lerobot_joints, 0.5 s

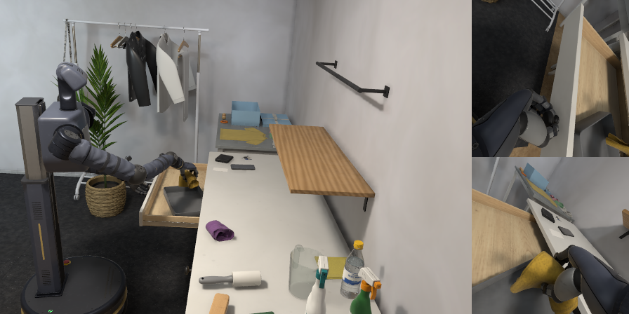R joints 57 -8 -75 56 26 -42 34, 619 182 118, 19 15 -97, 76 60 24, 21, tips 15 29 125, 21 65 126, 4 66 125, -13 60 121, -28 61 110. L joints -33 13 -1 117 -12 -36 151, 401 264 30, 89 -36 -28, -7 -72 69, 17, tips 15 -31 123, 20 -62 124, 3 -64 124, -13 -62 122, -27 -63 110. Torso joints 651. Base. Camera 442 -1902 1042, 19 92 -35, 98 -18 6
{"right_j1.pos": 57.5, "right_j2.pos": -7.6, "right_j3.pos": -74.7, "right_j4.pos": 56.5, "right_j5.pos": 26.3, "right_j6.pos": -42.4, "right_j7.pos": 34.1, "right_grip.pos": 22, "right_thumb_x.pos": 15.1, "right_thumb_y.pos": 28.7, "right_thumb_z.pos": 124.7, "right_index_x.pos": 21.2, "right_index_y.pos": 64.5, "right_index_z.pos": 125.6, "right_middle_x.pos": 3.6, "right_middle_y.pos": 65.6, "right_middle_z.pos": 125.0, "right_ring_x.pos": -12.9, "right_ring_y.pos": 59.8, "right_ring_z.pos": 121.5, "right_little_x.pos": -28.1, "right_little_y.pos": 61.1, "right_little_z.pos": 109.6, "left_j1.pos": -33.3, "left_j2.pos": 13.4, "left_j3.pos": -1.1, "left_j4.pos": 117.0, "left_j5.pos": -11.8, "left_j6.pos": -36.5, "left_j7.pos": 150.8, "left_grip.pos": 17, "left_thumb_x.pos": 14.9, "left_thumb_y.pos": -31.4, "left_thumb_z.pos": 122.8, "left_index_x.pos": 20.4, "left_index_y.pos": -62.1, "left_index_z.pos": 124.0, "left_middle_x.pos": 3.4, "left_middle_y.pos": -63.7, "left_middle_z.pos": 124.5, "left_ring_x.pos": -12.9, "left_ring_y.pos": -61.7, "left_ring_z.pos": 122.0, "left_little_x.pos": -27.1, "left_little_y.pos": -63.4, "left_little_z.pos": 109.6, "t1.pos": 651.5, "forward.pos": 0.0, "left.pos": 0.0, "turn_left.pos": 0.0}

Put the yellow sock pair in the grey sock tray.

{"right_j1.pos": 58.2, "right_j2.pos": -9.0, "right_j3.pos": -81.7, "right_j4.pos": 51.2, "right_j5.pos": 26.6, "right_j6.pos": -36.2, "right_j7.pos": 39.4, "right_grip.pos": 20, "right_thumb_x.pos": 15.1, "right_thumb_y.pos": 30.5, "right_thumb_z.pos": 124.4, "right_index_x.pos": 21.1, "right_index_y.pos": 62.6, "right_index_z.pos": 125.0, "right_middle_x.pos": 3.7, "right_middle_y.pos": 66.2, "right_middle_z.pos": 125.0, "right_ring_x.pos": -12.8, "right_ring_y.pos": 58.8, "right_ring_z.pos": 121.1, "right_little_x.pos": -28.0, "right_little_y.pos": 61.0, "right_little_z.pos": 109.6, "left_j1.pos": -33.4, "left_j2.pos": 14.1, "left_j3.pos": -0.9, "left_j4.pos": 116.9, "left_j5.pos": -11.1, "left_j6.pos": -36.5, "left_j7.pos": 150.8, "left_grip.pos": 1, "left_thumb_x.pos": 19.4, "left_thumb_y.pos": -63.6, "left_thumb_z.pos": 108.7, "left_index_x.pos": 20.0, "left_index_y.pos": -47.4, "left_index_z.pos": 119.7, "left_middle_x.pos": 4.5, "left_middle_y.pos": -48.8, "left_middle_z.pos": 115.6, "left_ring_x.pos": -12.9, "left_ring_y.pos": -61.7, "left_ring_z.pos": 122.0, "left_little_x.pos": -27.1, "left_little_y.pos": -63.4, "left_little_z.pos": 109.6, "t1.pos": 651.1, "forward.pos": 0.0, "left.pos": 0.0, "turn_left.pos": 0.0}
